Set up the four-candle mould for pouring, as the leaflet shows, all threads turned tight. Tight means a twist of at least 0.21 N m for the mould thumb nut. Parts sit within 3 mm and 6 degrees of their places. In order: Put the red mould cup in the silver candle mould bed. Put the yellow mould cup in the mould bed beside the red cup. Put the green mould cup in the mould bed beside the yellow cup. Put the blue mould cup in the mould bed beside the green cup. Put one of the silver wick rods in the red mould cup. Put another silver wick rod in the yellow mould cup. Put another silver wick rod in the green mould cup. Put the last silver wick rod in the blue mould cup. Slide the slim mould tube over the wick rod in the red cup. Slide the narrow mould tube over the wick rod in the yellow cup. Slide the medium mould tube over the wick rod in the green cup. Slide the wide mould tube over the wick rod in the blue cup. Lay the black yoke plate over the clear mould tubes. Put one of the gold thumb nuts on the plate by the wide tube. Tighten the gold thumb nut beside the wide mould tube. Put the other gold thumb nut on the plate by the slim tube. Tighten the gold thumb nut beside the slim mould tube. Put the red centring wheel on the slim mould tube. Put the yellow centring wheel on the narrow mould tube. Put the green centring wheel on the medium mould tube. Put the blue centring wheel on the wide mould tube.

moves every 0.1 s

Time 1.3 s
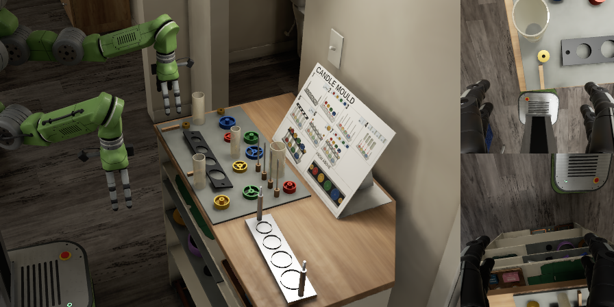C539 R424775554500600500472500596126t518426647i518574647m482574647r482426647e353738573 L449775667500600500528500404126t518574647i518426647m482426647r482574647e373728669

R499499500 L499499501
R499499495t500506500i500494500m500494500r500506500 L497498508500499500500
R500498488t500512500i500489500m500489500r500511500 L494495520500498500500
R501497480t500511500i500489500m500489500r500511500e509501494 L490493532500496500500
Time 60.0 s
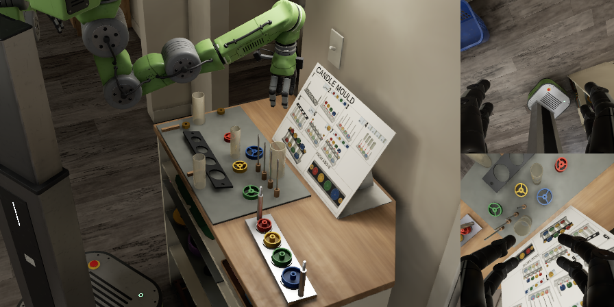C539 R538740616500600500529500596058t518463646i518537647m482536646r482464647e466700598 L326747743500600500600500503126t518574647i518426647m482426647r482574647e337712672

R499488499e500486501 L499488499e501485499
Le500493499
R499499500
hold
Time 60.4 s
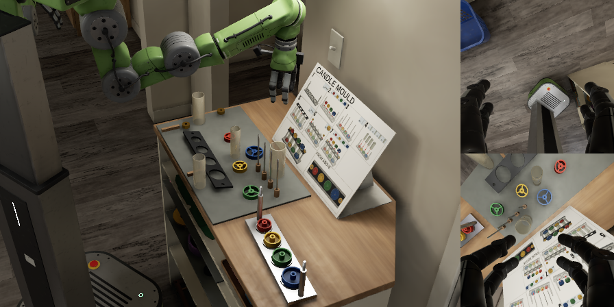C539 R538737616500600500529500596058t518463646i518537647m482536646r482464647e466697598 L326745743500600500600500503126t518574647i518426647m482426647r482574647e337709672

hold
hold
B499499497
B496494487
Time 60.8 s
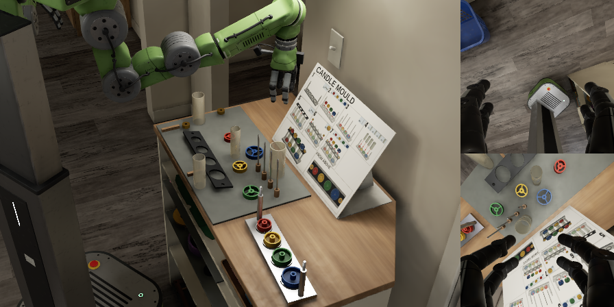C539 R538737616500600500529500596058t518463646i518537647m482536646r482464647e466697597 L327745743500600500600500502126t518574647i518426647m482426647r482574647e337709672

B490485470
B484477454
R503501492 B480472441
B478469434
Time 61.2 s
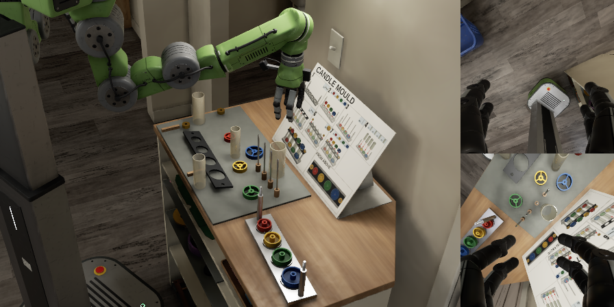C539 R542737586500600499540500591058t518463646i518537647m482536646r482464647e468697576 L347745738500600499600500490126t518574647i518426647m482426647r482574647e349708665

B477467432
B478469436
B481474445
B486481459
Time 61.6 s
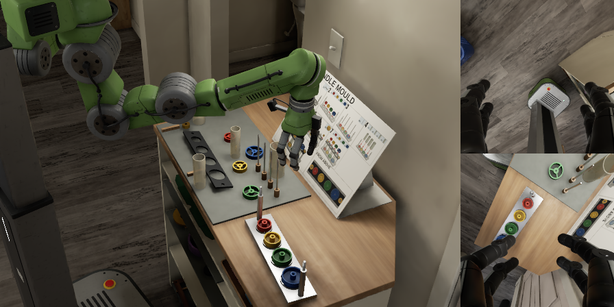C539 R542737537500600501557499582058t518463646i518537647m482536646r482464647e467696543 L378744723499600500596501472126t518574647i518426647m482426647r482574647e366709653

B492489476
hold
hold
hold
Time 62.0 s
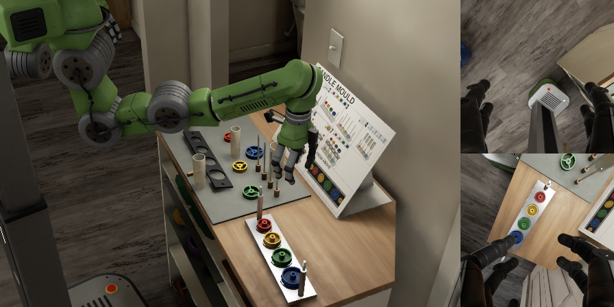C539 R539737528500600500560500580058t518463646i518537647m482536646r482464647e465696536 L384745720500600500595500468126t518574647i518426647m482426647r482574647e370709650

hold
hold
hold
hold
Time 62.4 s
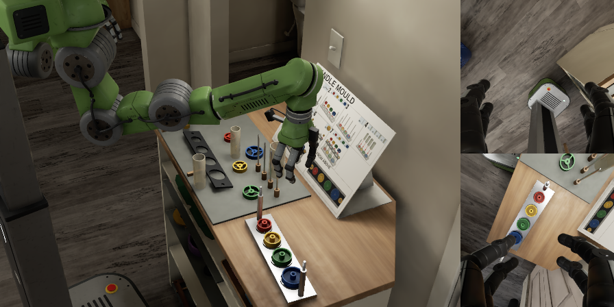C539 R539737528500600500560500580058t518463646i518537647m482536646r482464647e465696536 L384745720500600500595500468126t518574647i518426647m482426647r482574647e370709650

hold
hold
hold
R499508515500501500500t500502500i500498500m500498500r500502500
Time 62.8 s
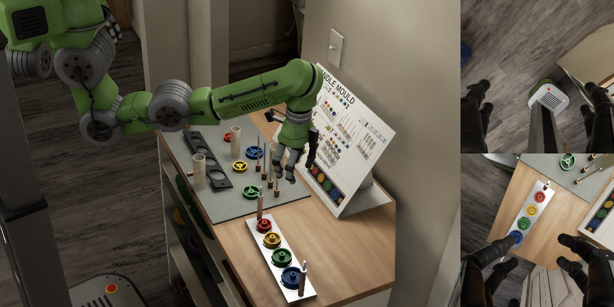C539 R539737528500600500560500580058t518463646i518537647m482536646r482464647e466696536 L384745720500600500595500468126t518574647i518426647m482426647r482574647e370709650

R498517530t500508500i500492500m500492500r500508500
R498524541500502500500t500512500i500488500m500488500r500512500
R498526546t500512500i500487500m500488500r500512500
R498530550500502500500t500512500i500487500m500488500r500512500
